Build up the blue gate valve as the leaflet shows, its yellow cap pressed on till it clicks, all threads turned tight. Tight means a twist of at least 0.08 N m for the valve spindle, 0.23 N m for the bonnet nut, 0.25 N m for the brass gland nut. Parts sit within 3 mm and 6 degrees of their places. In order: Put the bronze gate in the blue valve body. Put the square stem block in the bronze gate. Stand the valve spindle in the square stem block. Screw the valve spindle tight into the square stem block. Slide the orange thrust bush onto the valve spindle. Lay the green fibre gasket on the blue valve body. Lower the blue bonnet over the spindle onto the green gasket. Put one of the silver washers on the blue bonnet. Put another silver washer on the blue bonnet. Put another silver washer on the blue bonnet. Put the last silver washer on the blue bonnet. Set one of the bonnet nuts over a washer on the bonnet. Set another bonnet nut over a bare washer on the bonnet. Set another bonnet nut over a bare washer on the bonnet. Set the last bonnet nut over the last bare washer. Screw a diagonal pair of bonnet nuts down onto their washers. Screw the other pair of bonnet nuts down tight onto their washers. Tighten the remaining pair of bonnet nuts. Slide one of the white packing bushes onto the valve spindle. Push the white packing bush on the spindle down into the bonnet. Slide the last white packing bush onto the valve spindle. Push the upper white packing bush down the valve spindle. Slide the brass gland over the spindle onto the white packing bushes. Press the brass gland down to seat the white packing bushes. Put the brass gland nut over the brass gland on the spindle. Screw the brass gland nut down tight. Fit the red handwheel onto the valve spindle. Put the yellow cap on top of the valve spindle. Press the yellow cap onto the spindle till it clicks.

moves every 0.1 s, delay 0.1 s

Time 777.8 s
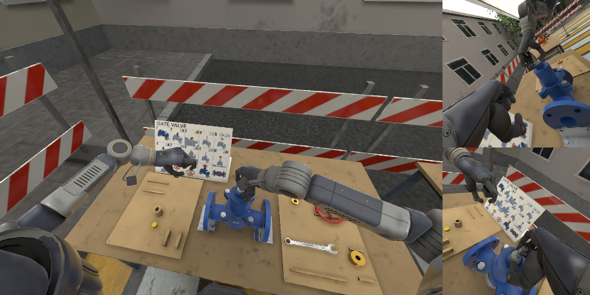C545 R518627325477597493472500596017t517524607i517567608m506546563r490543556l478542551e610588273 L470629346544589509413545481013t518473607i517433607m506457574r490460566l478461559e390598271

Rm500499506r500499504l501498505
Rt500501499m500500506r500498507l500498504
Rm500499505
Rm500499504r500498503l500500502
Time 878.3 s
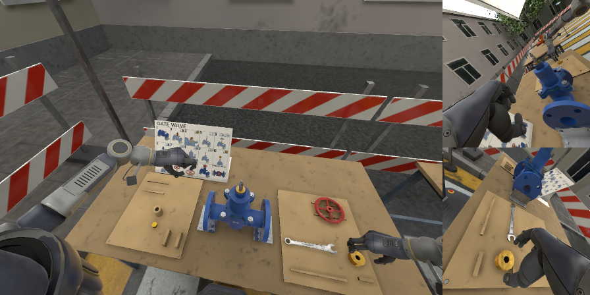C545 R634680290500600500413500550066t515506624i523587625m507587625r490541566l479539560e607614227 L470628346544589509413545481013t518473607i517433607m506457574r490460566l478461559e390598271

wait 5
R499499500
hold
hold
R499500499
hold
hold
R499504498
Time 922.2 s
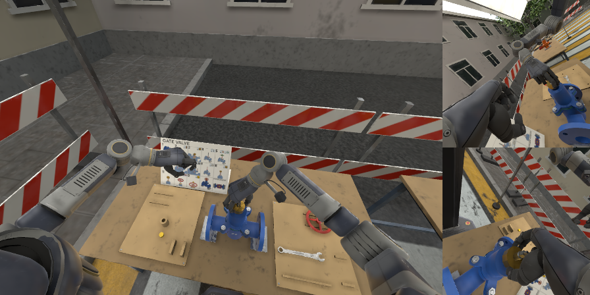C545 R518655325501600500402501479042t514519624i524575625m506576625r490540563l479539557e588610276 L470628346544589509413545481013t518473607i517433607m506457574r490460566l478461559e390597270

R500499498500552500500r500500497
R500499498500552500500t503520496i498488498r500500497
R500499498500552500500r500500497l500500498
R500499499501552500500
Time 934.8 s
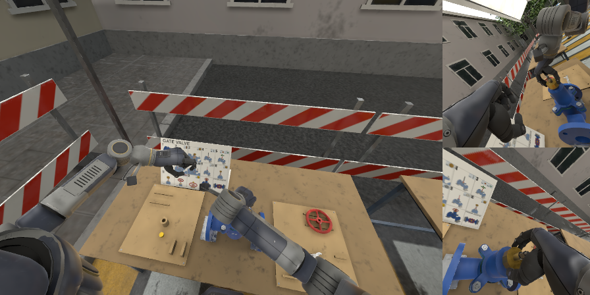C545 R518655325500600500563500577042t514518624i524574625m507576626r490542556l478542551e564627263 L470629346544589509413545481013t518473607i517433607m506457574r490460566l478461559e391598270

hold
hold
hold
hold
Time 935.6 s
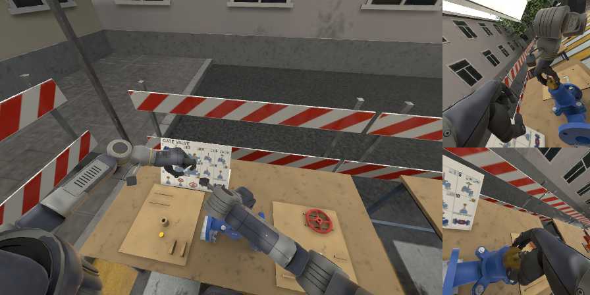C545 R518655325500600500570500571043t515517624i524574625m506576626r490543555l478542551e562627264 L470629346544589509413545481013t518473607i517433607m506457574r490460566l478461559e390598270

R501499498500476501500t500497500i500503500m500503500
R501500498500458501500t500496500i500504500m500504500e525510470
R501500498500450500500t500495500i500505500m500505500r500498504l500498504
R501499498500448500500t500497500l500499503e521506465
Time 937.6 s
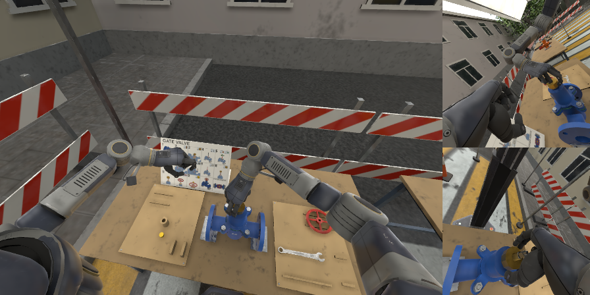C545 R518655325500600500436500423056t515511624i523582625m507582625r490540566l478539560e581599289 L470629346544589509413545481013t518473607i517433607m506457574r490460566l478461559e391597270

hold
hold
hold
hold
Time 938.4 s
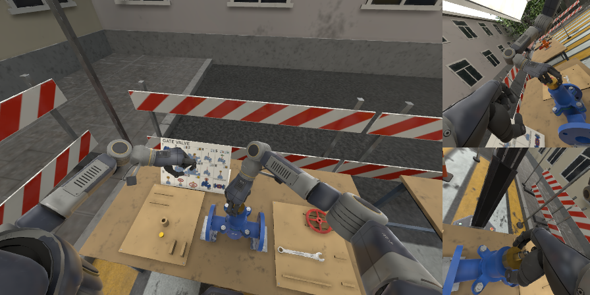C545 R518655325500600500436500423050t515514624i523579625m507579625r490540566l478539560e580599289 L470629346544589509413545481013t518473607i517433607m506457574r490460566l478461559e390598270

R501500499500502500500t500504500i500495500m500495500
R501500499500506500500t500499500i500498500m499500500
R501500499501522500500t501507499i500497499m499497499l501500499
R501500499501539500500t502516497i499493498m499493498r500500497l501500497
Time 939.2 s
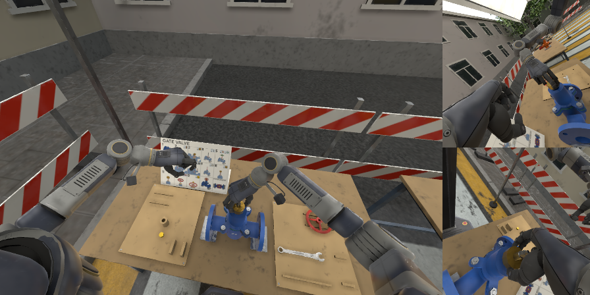C545 R518655325500600500401500483042t513518624i524575625m506576625r490540563l479539557e591610273 L470628346544589509413545481013t518473607i517433607m506457574r490460566l478461559e390598270

R500499499500548500500m500489497r500500497l500500498e501522463
R500499499500548500500i498488498m500489497r500501497l500500498
R500499499500548500500
R500499499500549500500
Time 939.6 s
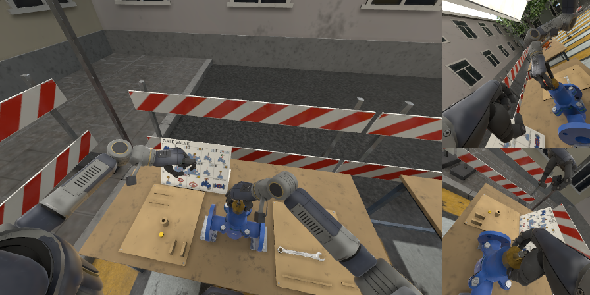C545 R518655325500600500416500554042t513518624i525575625m506576625r490540559l479539554e591621256 L470628346544589509413545481013t518473607i517433607m506457574r490460566l478461559e390597270

R500499499500549499500t506521496r500501498l500501498
R500499499500548499500
R500499499500548499500
R500499499500545499500t506522496r499501499l500501499e480500519
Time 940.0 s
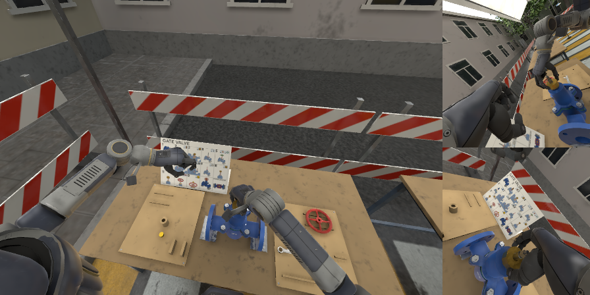C545 R518655325500600500474500597042t513518624i524574625m506575625r490541557l479540552e577630247 L470628346544589509413545481013t518473607i517433607m506457574r490460566l478461559e390597271

R500499499501529499500
hold
Rt508522495r500501499
R501498499500500500500
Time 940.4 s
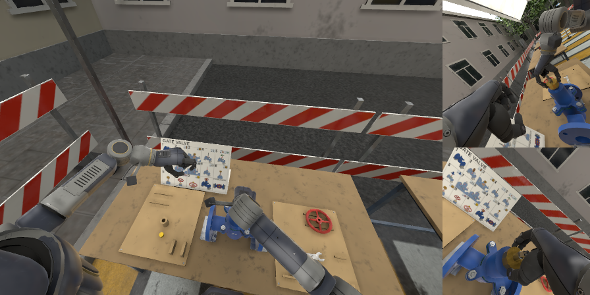C545 R518656325500600500517500599042t513517624i524574625m506575625r490542556l478541551e571631251 L470629346544589509413545481013t518473607i517433607m506457574r490460566l478461559e390598270

hold
hold
R500499499500512500500t507527493i497487497m499488496
R500499499500522500500t508535490i497482496m499485495
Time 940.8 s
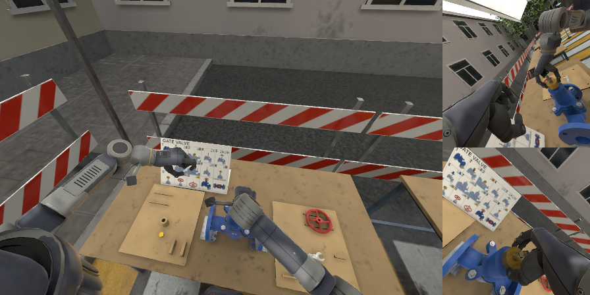C545 R518656325500600500517500599042t514517624i524574625m506575625r490543556l478541551e571631252 L470629346544589509413545481013t518473607i517433607m506457574r490460566l478461559e390598271

R500498499500516500500t508536489m500484494
Rt508537488i498480495m500482494
Rt509537488
hold
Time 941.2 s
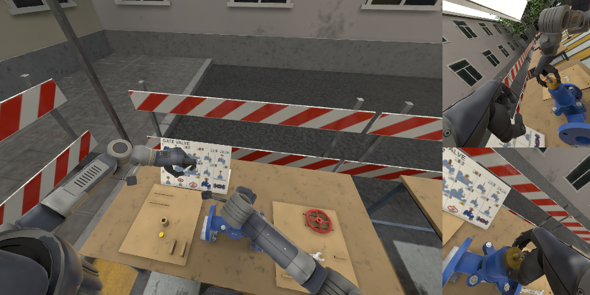C545 R518656325500600500537500593041t514518624i524574625m506574625r490543556l478541551e569630256 L470629346544589509413545481013t518473607i517433607m506457574r490460566l478461559e390598270

Ri497480495
hold
hold
R500499499500512500500
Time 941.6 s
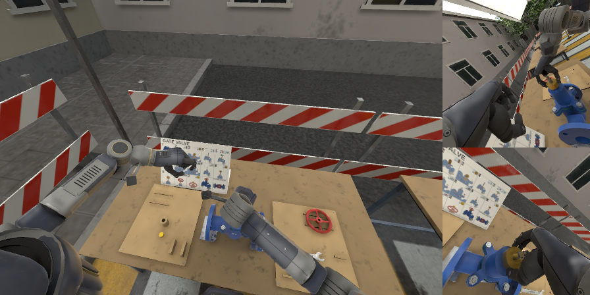C545 R518656325500600500537500593041t514518624i524574625m506574625r490543556l478541551e568630256 L470629346544589509413545481013t518473607i517433607m506457574r490460566l478461559e390598271

R500499499500522500500
R500498499500516499500
R500498499500506499500
hold
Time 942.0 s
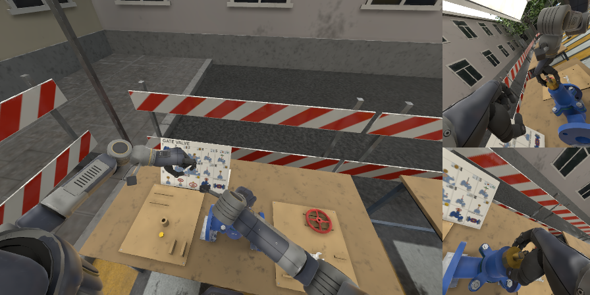C545 R518656325500600500554500584041t514518624i524574625m506574625r490543556l478541551e565628260 L470629346544589509413545481013t518473607i517433607m506457574r490460566l478461559e390598271

hold
hold
R500499499500512500500
R501499499500520500500
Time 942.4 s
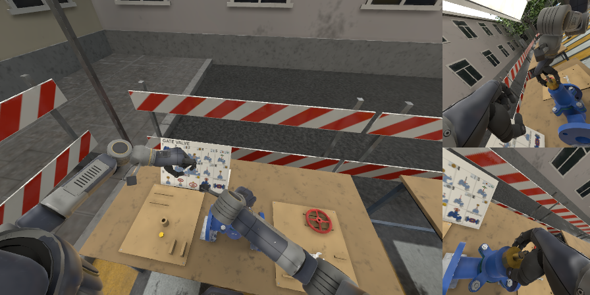C545 R518656325500600500557500582041t514518624i523574625m506574625r490543556l478541551e565628261 L470629346544589509413545481013t518473607i517433607m506457574r490460566l478461559e390598271

R500498499500514500500
R500498499500506500500
hold
hold
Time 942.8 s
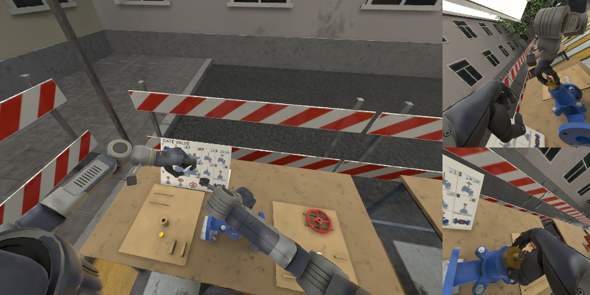C545 R518656325500600500570500571041t514518624i523574625m506574625r490543556l478541551e562627264 L470629346544589509413545481013t518473607i517433607m506457574r490460566l478461559e390598270

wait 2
R500499499500500500500t505520496i499489498m500491497
R500499499500499500500t501500500i500499500m500499500
R501499499500498500500t500499500i500502500m500501500
R500499499500494500500t500498500i500503500m500503500e506500500
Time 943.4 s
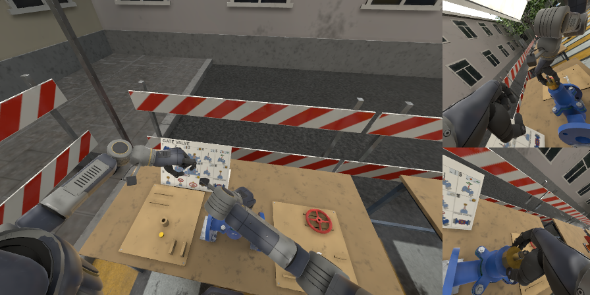C545 R518656325500600500570500572043t514517624i524575626m506575625r490543556l478541551e562627264 L470629346544589509413545481013t518473607i517433607m506457574r490460566l478461559e390598271

R500499499500477500500t500497500i500504500m500504500
R501500498500458500500t501492500i500507500m500507500r500499502l500499501
R502500497500450500500t501494500i500505500m500506500r500498506l501498505e526509462
R502499497500449500500t501498500m500503500r500499504l500499504
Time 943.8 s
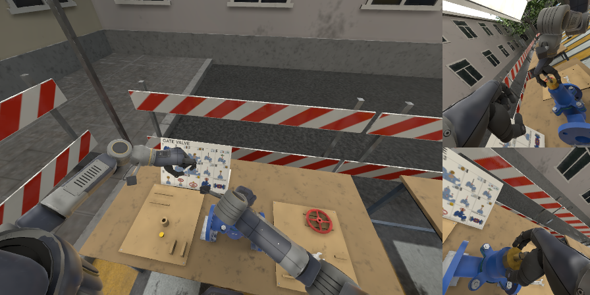C545 R518655325500600500540500592052t514512625i524580626m506580625r490542556l478541551e568629257 L470629346545589509413546481013t518473607i517433607m506457574r490460566l478461559e391597270

R501499497500449500500r500499503l501498504e522501476
R500500498500449500500t500502500m500499500r500499505l501499504
R501500499500449500500
R502501499500448501500r500500504l500501503e539477523
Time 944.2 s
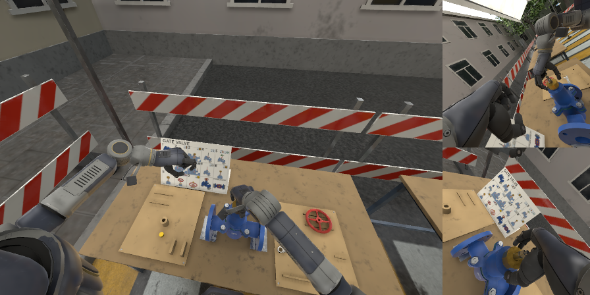C545 R517655325501600500473500596058t515510625i524583626m506583625r490541561l478539556e578630248 L470629346544589509413545481013t518473607i517433607m506457574r490460566l478461559e390598271

R502500498500448501500l500500501
R503499499500453500500l500500501
R501498499500471500500
R500499499499490501500
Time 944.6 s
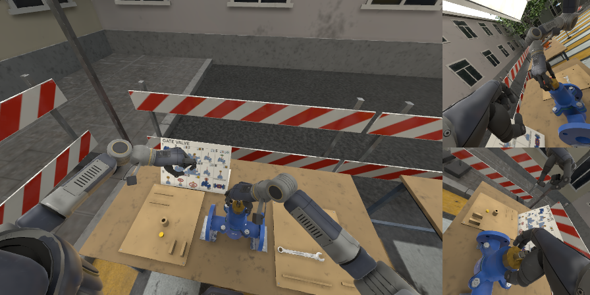C545 R518655325501600501409500542056t515511625i524583626m506583625r490540566l479539559e592619259 L470628346544589509413545481013t518473607i517433607m506457574r490460566l478461559e390597270

hold
R500499498500500500500
hold
R501500499
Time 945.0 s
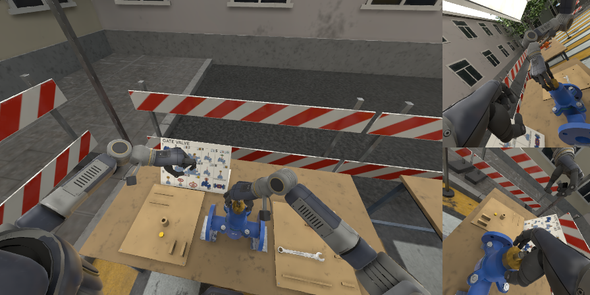C545 R518655325500600500406500534056t515511625i524583626m506583625r490540566l479539559e593617261 L470628346544589509413545481013t518473607i517433607m506457574r490460566l478461559e390597270

hold
hold
Rt500504500i500496500m500496500
Rt500505500i500495500m500495500
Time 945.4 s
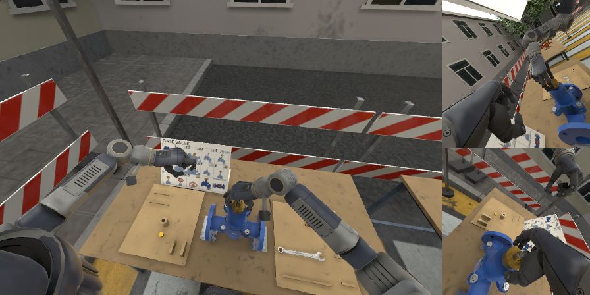C545 R518655325500600500406500534056t515511625i524583626m506583625r490540566l479539559e593617261 L470628346544589509413545481013t518473607i517433607m506457574r490460566l478461559e390597270

R501500499500501500500i500495500m500495500
Rt500504500i500495500m500495500
R501499499500502500500t500504500i500494500m500495500
R500499499500504500500t500499500i500494500m500499500
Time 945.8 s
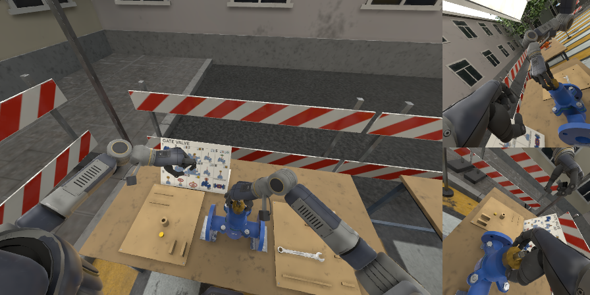C545 R518655325500600500406500535046t515516625i524577626m506577626r490540566l479539559e593617261 L470628346544589509413545481013t518473607i517433607m506457574r490460566l478461559e390597271

R501499499500511500500t500507499i499496499m500496499
R501499498500517500500t502521496i499491498m500490497r500500498l500501498
R501499499501513500500t503534490i498485496m500484494r500500497l501500497
Rt504535489i498483496m500483494l501501497
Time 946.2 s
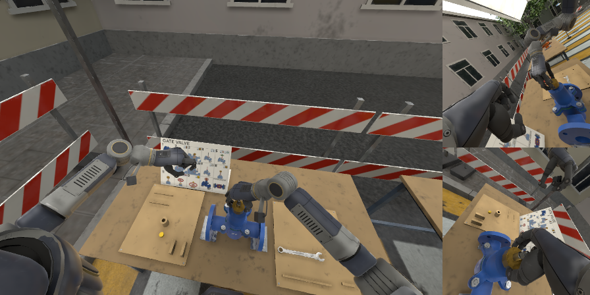C545 R518655325500600500413500549043t514517624i524574625m506576625r490540565l479539559e592620258 L470628346544589509413545481013t518473607i517433607m506457574r490460566l478461559e390597270

Rt504536489i498481496m500481494r500500497l501501498
Rr500500497l501500498
Rm499481494l500500498
R501499499i497482495r500500497l500500498
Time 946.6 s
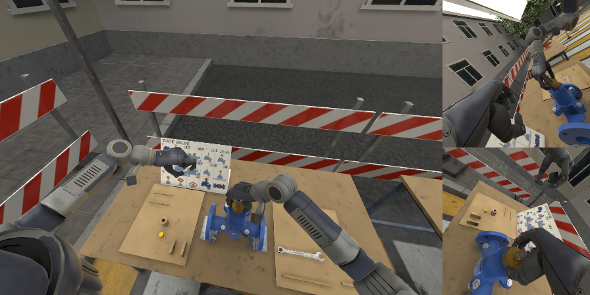C545 R518655325500600500415500552041t515518624i525573626m507575625r490540562l479540555e591621257 L470628346544589509413545481013t518473607i517433607m506457574r490460566l478461559e390597271

hold
Rt504536488r500501497l500501498
R501499499500502500500
R501500499500512500500
R501500499500520500500r500501499l500501499
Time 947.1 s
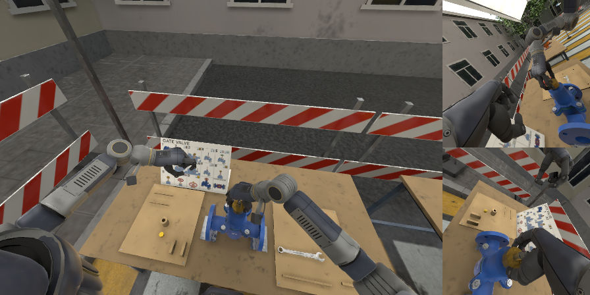C545 R518655325500600500415500553041t515518624i524573625m506575625r490541558l479541552e591621257 L470628346544589509413545481013t518473607i517433607m506457574r490460566l478461559e390597271

R501499499500515500500
hold
Rt505536488r499501499l500500499
hold
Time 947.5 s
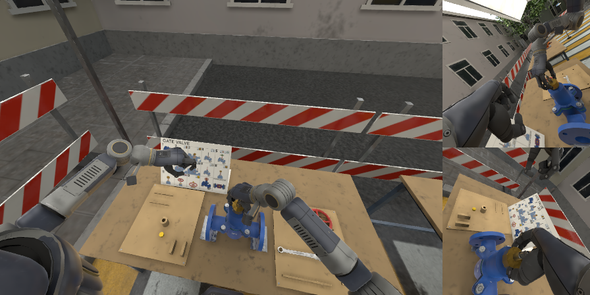C545 R518655325500600500428500569041t514519624i524573625m506575625r490542557l478542552e588624253 L470628346544589509413545481013t518473607i517433607m506457574r490460566l478461559e390597271

hold
hold
R501499499500512500500
R501499499500522500500e487509489
R502499500501516500500t509536488r500501500
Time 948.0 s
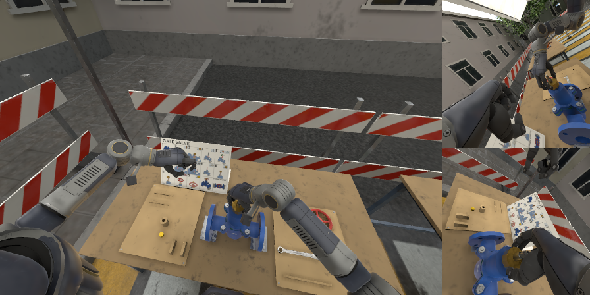C545 R517655325500600500432500574040t512519624i525573625m506575625r490542556l478542551e587625252 L470628346544589509413545481013t518473607i517433607m506457574r490460566l478461559e390597271

R503499501501507500500
Rt515536489m498479493
hold
Rt516536488
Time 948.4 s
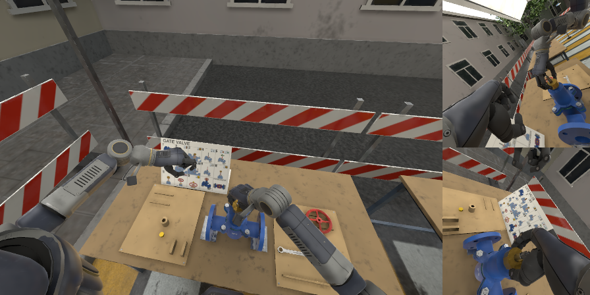C545 R517656325500600500443500582040t508519624i525572625m507576626r490543556l478542551e585627250 L470629346544589509413545481013t518473607i517433607m506457574r490460566l478461559e391598271

hold
Rt517537488
hold
R502499500t516539486i495482495
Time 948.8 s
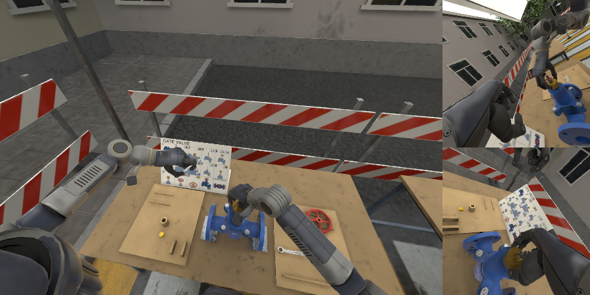C545 R518656325500600500443500582040t511519624i526572625m505575626r490543556l478542551e585627250 L470629346544589509413545481013t518473607i517433607m506457574r490460566l478461559e391598271

R502499500500506500500t515540485i495481494m500479492
R502499499500511500500t516541485
R502499500500514500500
R502499500500513500500i495480494
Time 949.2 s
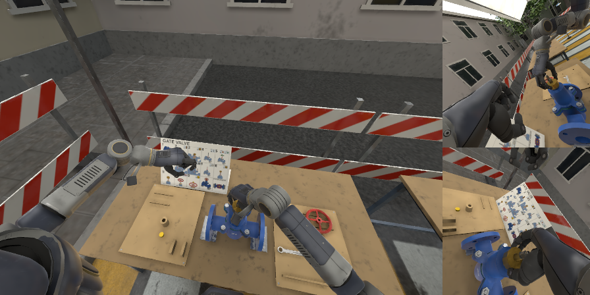C545 R517656325500600500448500585040t512519624i526572625m505575625r490543556l478542551e583628249 L470629346544589509413545481013t518473607i517433607m506457574r490460566l478461559e390598271

R503499500500509500500
Rt519541484
hold
Rt504537486m500478492
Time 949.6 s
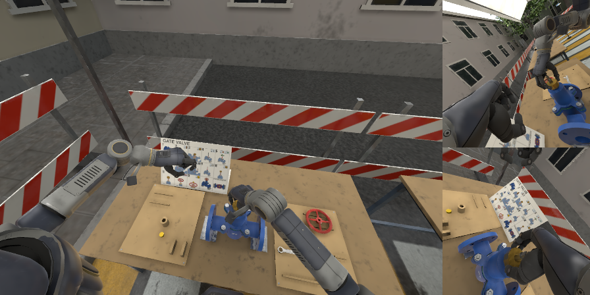C545 R517656325500600500457500590037t523521624i525571625m505575625r490543556l478542551e581629248 L470629346545589509413545481013t518473607i517433607m506457574r490460566l478461559e391598271

Rt491524492m501477492
Rt486509497i498487496m501483494
hold
hold
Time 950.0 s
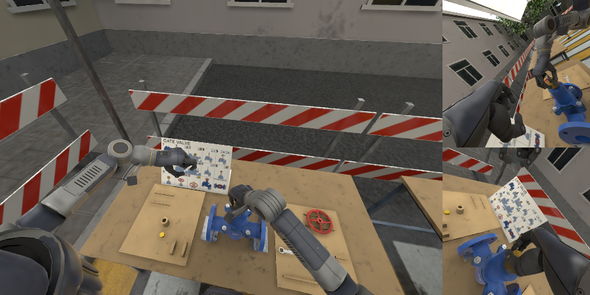C545 R517655324499600500458500591006t535547616i523565624m504571625r490543556l478542551e581629247 L471629346545589509413546481013t518473607i517433607m506457574r490460566l478461559e392597270

hold
R506499498t491505498i499491497m501487495
R502498499t496502500i500497499m501496499
R500497499t501500500i500501500m500501500
